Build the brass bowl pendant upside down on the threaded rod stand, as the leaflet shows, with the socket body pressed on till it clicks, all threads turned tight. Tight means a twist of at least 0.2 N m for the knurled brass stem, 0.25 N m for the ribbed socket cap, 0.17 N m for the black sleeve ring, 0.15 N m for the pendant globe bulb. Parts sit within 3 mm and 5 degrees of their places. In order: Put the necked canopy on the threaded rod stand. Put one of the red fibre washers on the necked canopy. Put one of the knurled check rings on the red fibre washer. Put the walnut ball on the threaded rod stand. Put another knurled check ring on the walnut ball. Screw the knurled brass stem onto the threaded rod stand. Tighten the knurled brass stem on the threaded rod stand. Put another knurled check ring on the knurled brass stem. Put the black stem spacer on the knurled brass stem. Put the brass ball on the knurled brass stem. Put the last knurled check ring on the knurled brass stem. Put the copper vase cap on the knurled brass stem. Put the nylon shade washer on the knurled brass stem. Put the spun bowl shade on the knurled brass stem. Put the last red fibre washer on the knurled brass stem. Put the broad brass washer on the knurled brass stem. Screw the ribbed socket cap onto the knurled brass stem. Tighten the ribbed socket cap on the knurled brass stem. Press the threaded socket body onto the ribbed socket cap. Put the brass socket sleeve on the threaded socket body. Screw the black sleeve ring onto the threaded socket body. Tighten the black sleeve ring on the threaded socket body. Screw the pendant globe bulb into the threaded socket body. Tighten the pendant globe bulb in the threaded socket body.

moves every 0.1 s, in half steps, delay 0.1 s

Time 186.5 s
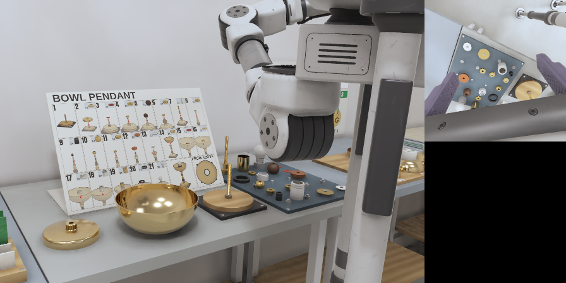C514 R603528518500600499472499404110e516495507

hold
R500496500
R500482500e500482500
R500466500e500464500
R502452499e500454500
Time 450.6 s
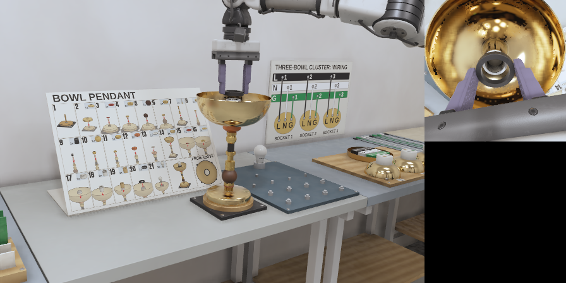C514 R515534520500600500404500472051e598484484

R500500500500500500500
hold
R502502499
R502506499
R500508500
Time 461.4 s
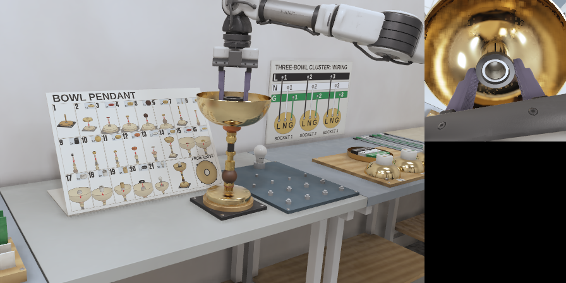C514 R515538520500600499598500480050e596495480

R499498498501610497500
R499498498499612498500
R499498498500612500500
R499498498500612500500
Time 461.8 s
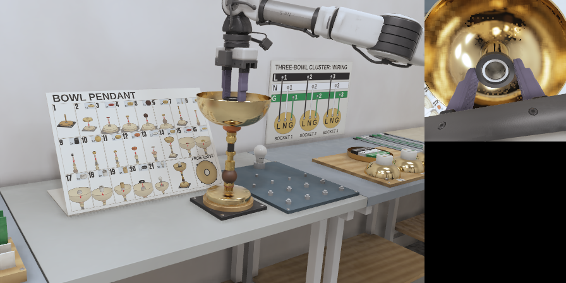C514 R515539520500600500551500414050e595497480

R499498498500610500500
R500498500500602500510
R500498500500566500509
hold
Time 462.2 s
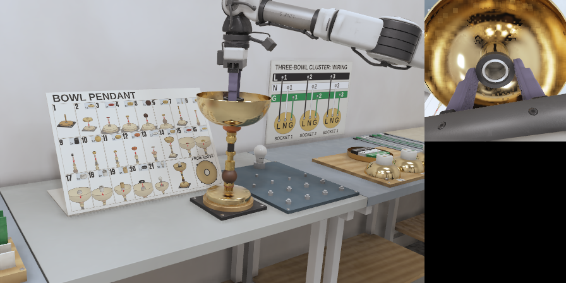C514 R515539520500600500475500403050e595498480

hold
hold
hold
R500500500500492500500
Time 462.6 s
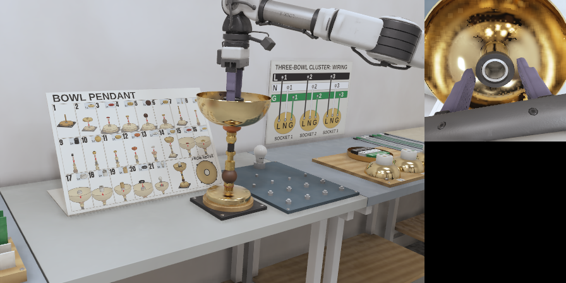C514 R515538520500600500473500404059e595498480

R500500500498454501500
R500500500497412499500
R500500500500394500500
R500500500500390500500
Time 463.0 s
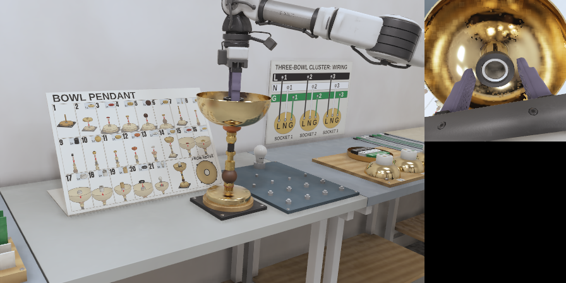C514 R515538520500600499517499401059e595498481

R499502498500388500500
R500500500500388500500
R500500500500390500500
R500500500500390500500
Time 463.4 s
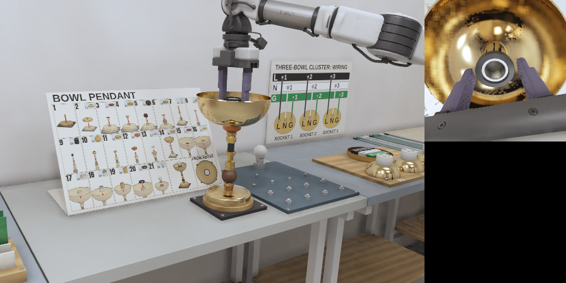C514 R515538520500600500584500446059e595496481

R500500500498390501500
R500500500498390501500
R501500502500388500500
R500500500500388500500
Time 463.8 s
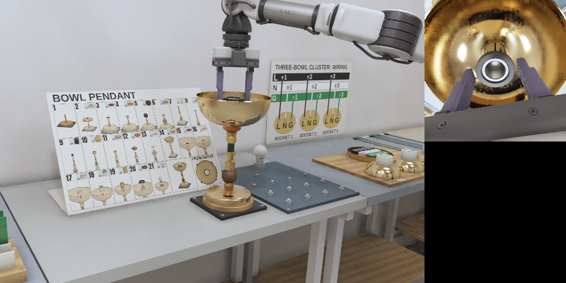C514 R515538520500600499597500526059e596495481

R500500500500390500500
R500500500500390500500
R500500500498388501500
R500500500498388501500
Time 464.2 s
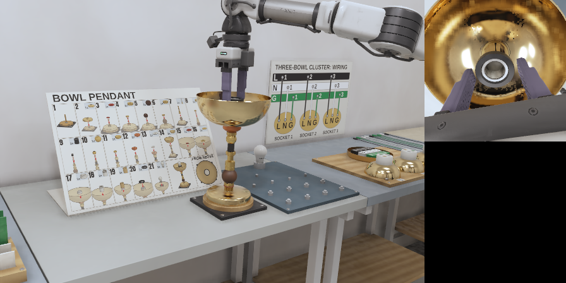C514 R515538520501600500546500589059e596493481

R500500500500390500500
R502500499500390500500
R500500500498390501500
R500500500498390501500
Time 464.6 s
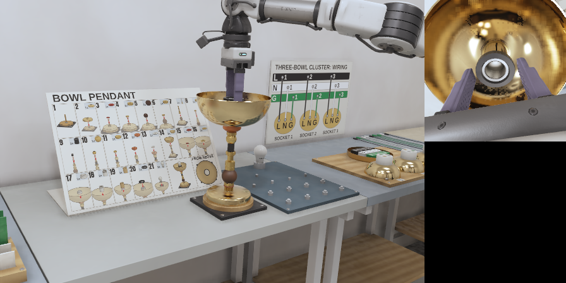C514 R515538520500600500456500590059e597491481

R500500500500388500500
R500500500500388500500
R500500500497390499500
R501500502498390501500
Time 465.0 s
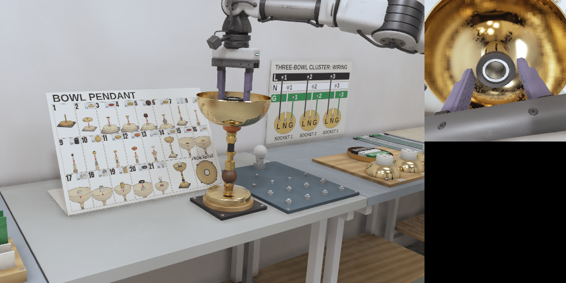C514 R515538520500600500407500537059e597489482

R500502500500390500500
R499500498500390500500
R500500500498388501500
R501500502498396501460
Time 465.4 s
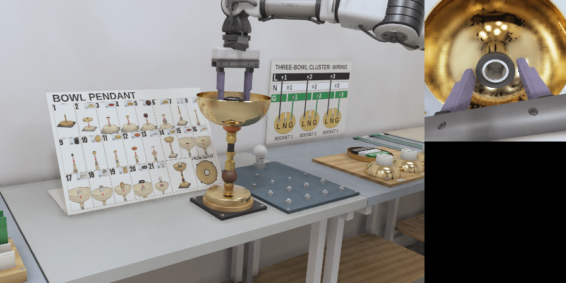C514 R515538520500600500410500457059e598486483

R500500500500434500460
R500500500502476499460
R500500500500496500460
R503500501500500500490
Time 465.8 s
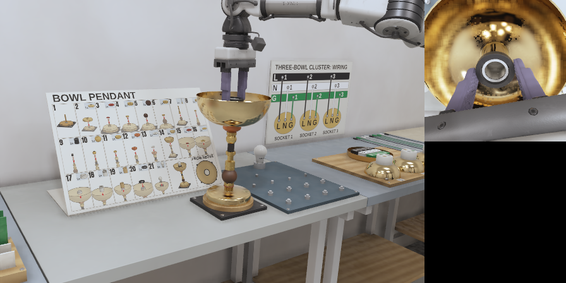C514 R515538520500600500434500425051e598484484

R503500501500500500490
R503500501499500498490
hold
hold
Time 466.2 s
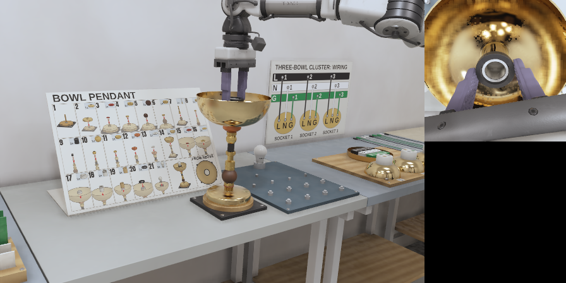C514 R515538520500600500435500424050e598484484

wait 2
R503500501502546499500
R501500502502594499500
R501500502502612499500
R503500501502612499500
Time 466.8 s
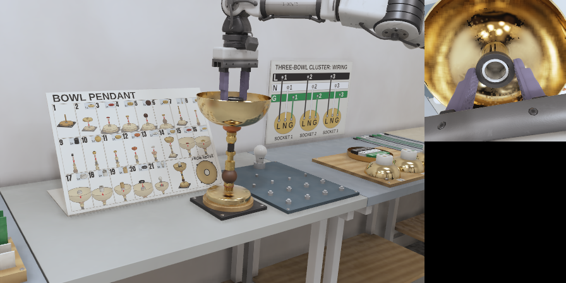C514 R515538520500600500413500450050e598485483

R503500501502612499500
R502500499502614499500
R502500499502614499500
R500500500502612499500
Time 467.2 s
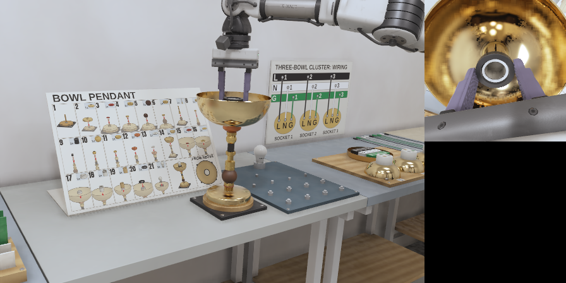C514 R515539520500600500409500540050e597489482

R501500502502612499500
R501500502500612500500
R502500499500612500500
R502500499502612499500
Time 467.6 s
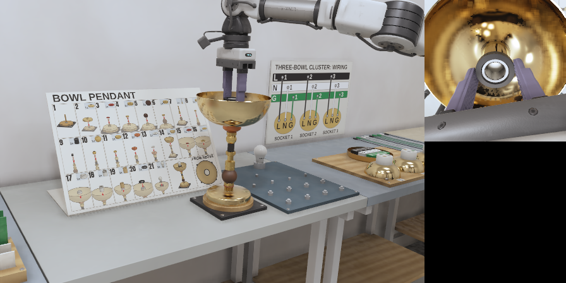C514 R515539520500600499469501595050e597491481

R500500500502610499500
R500500500502610499500
R502500499502612499500
R502498499502612499500
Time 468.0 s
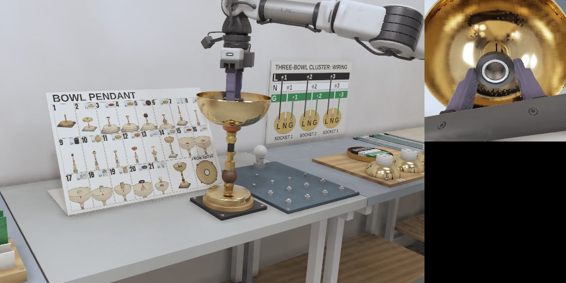C514 R515539520500600499549501587050e596493481

R500498500501610497500
R500498500501610497500
R502498499501612497500
R502498499501612497500
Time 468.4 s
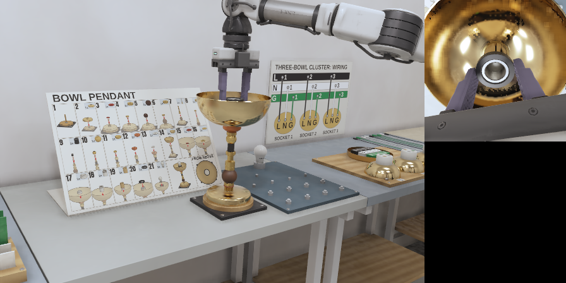C514 R515539520500600499595501532050e596495480

R502498499501610497500
R500498500501610497500
R500498500499612498500
R500498500499612498500
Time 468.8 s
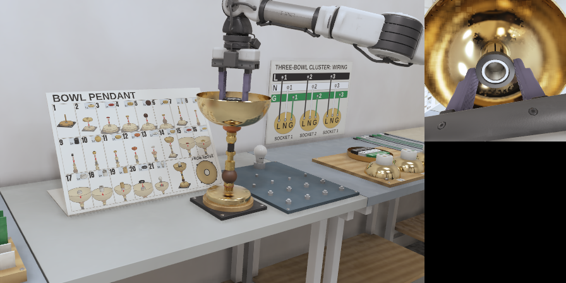C514 R515539520500600500582500443050e596497480

R500498500499612498500
R500498500500612500500
R499498498500610500500
R499498498500604500510
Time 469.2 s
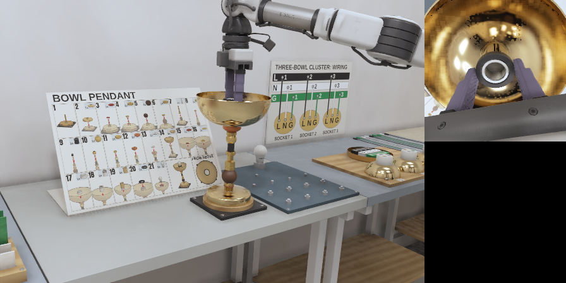C514 R515539520500600500512500401050e595498480

R500498500498566501509
hold
hold
R500502500500492500500
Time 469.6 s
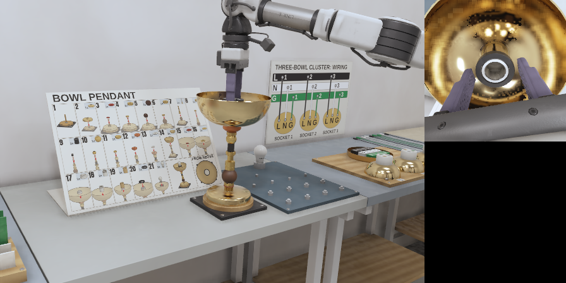C514 R515539520500600500473500404060e595498480

R500502500500458500500
R500500500500420500500
R500498500500400500500
R502500499500398500500
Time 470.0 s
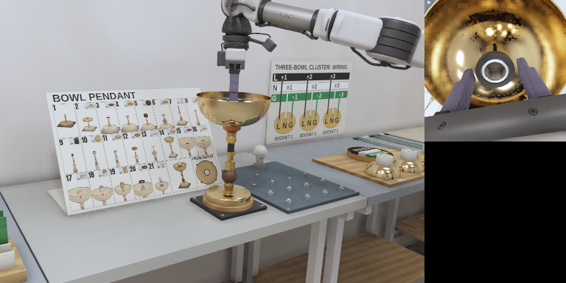C514 R515539520500600500504500400059e595498480

R502502499500398500500
R500502500500398500500
R498500501500398500500
R500500500500398500500
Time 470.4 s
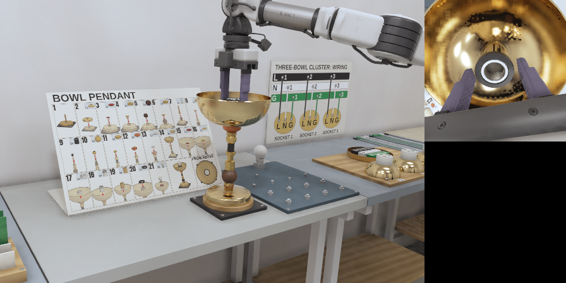C514 R515539520500600500572500431059e595497480

R500500500498398501500
R500500500498398501500
R501498502500398500500
R500500500500404500460
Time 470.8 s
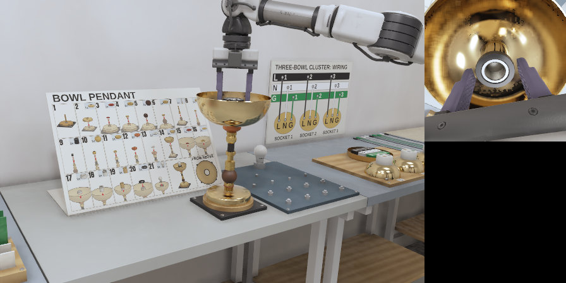C514 R515539520500600499600500500059e596495481

R500500500500438500460
R500500500500476500460
hold
R500500500500500500460
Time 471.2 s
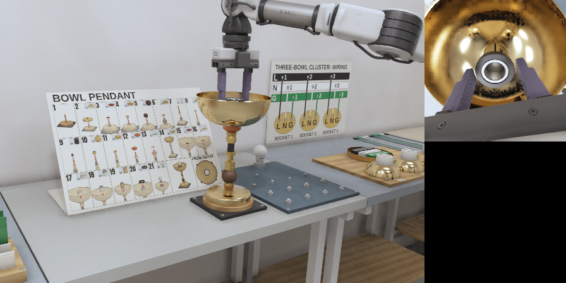C514 R515539520500600500589500546051e596495481

R500500500500500500490
R500500500500500500490
R500500500500500500490
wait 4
R500500500500538500500
R500500500500574500500
R500500500500586500500
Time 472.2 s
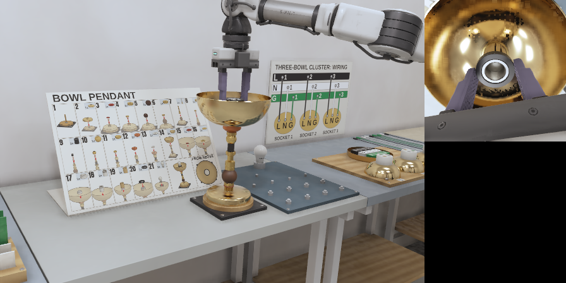C514 R515539520500600499596500528051e596495481

R500500500502588499500
R500500500502588499500
R500500500500588500500
R500500500500588500500
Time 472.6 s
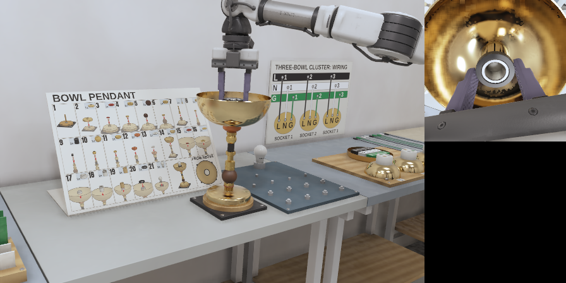C514 R515539520500600500593499464051e595496480

R500500500500586500500
R500500500500580500500
R500500500502574499500
R500500500502564499500
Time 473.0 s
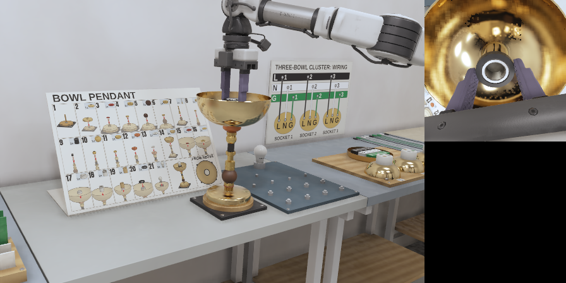C514 R515539520500600499560499420051e595497480

R500500500500552500500
R500500500500540500500
R500500500500530500500
R500500500500516500500
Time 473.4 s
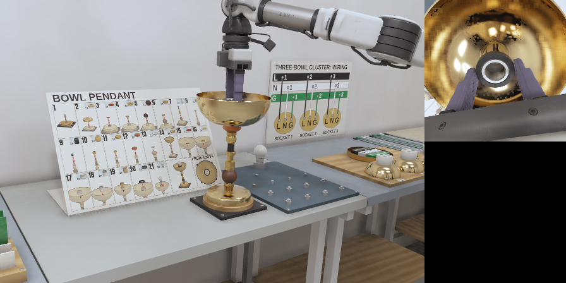C514 R515539520500600499525499403051e595498480

hold
hold
R500500500500502500510
R500500500500502500509
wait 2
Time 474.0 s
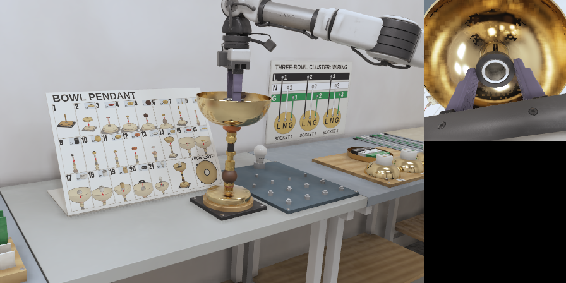C514 R515539520500600499518499402051e595498480

hold
hold
R501486502
R503460505500496500500
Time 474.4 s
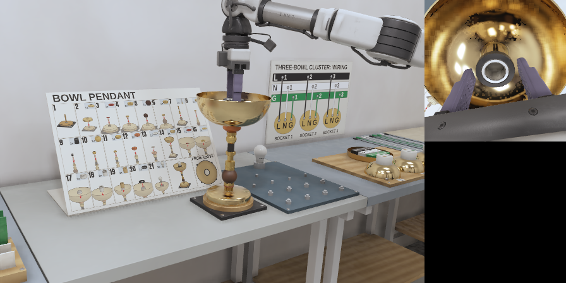C514 R515539520500600499518499402060e595498480

R511454528500488500497
R523468564500478500500
R534484592500472500500
R538494602500472500500
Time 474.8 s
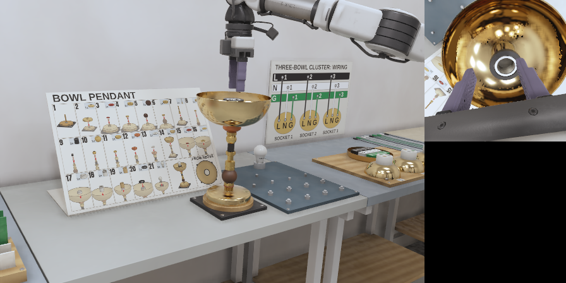C514 R517532527500600500526500404057e595494483

R537502600500472500500
R536512598500470500500
R534526594500470500500
R532544589502470499500
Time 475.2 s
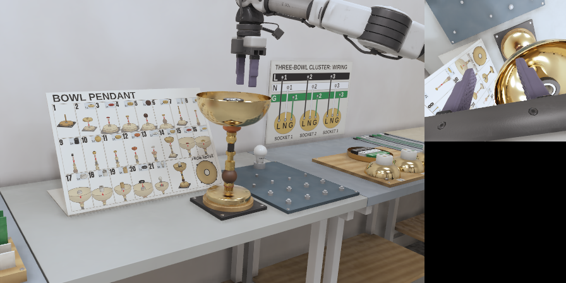C514 R526532548500600499547499412057e593493490

R531558582502470499500
R529568577500470500500
R527572573500472500500
R527574573500472500500
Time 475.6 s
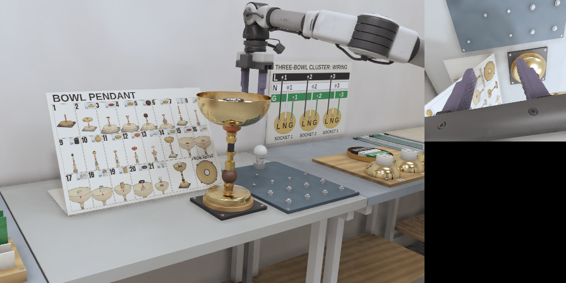C514 R532544567500600499566499425057e589497497

R527574573503470501500
R527574573503470501500
R526572572500470500500
R527572573500472500500
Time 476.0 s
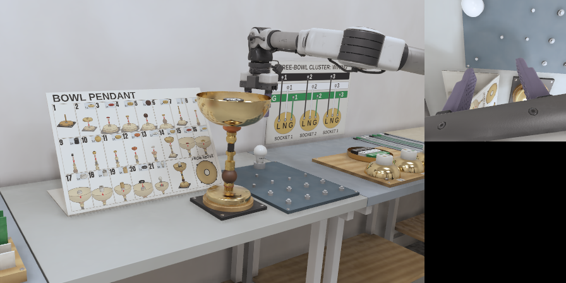C514 R539562584500600500582499443057e586506508

R526574572500472500500
R525574568500472500500
R520568553500476500500
R512558530503482501500
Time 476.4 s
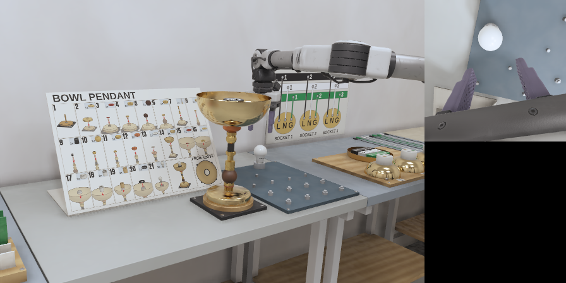C514 R544578600501600499592499462057e584513519

R506538513503490501500
R502516504
R501504502500500500500
hold
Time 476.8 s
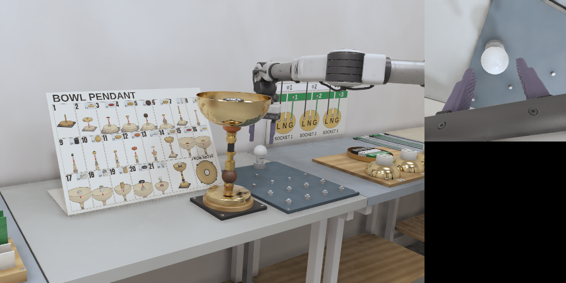C514 R545585602500600500595500468057e584516520

hold
R499524498
R499548498
R500554500
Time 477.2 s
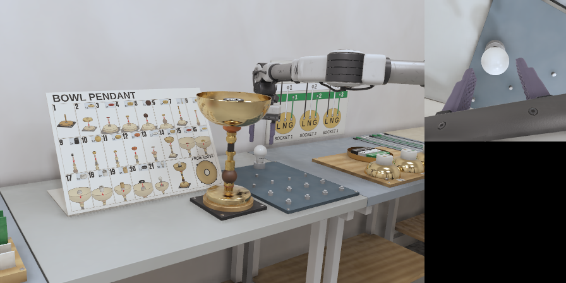C514 R545587602500600500595500468057e584517521

R500542500
R501524497
R499508498
hold
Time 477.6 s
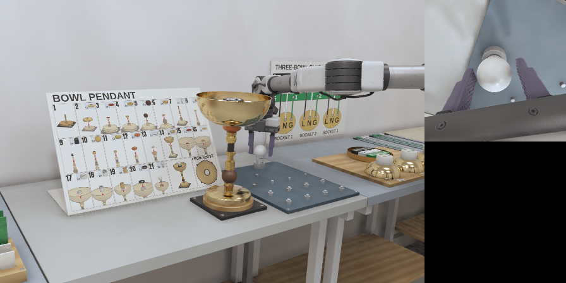C514 R545596602500600500595499468057e585521521

R500500500500500500460
R500500500500500500460
R500500500500500500460
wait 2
R500500500500500500460
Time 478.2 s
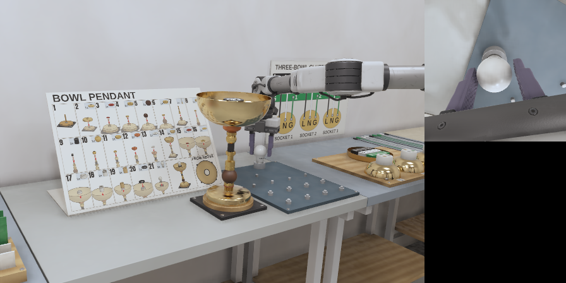C514 R545596602500600500595499468044e585522521

R500500500500500500490
R500500500500500500490
R500500500500500500490
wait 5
R500478500500498500500
R498452496500496500500
R491428480500488500500
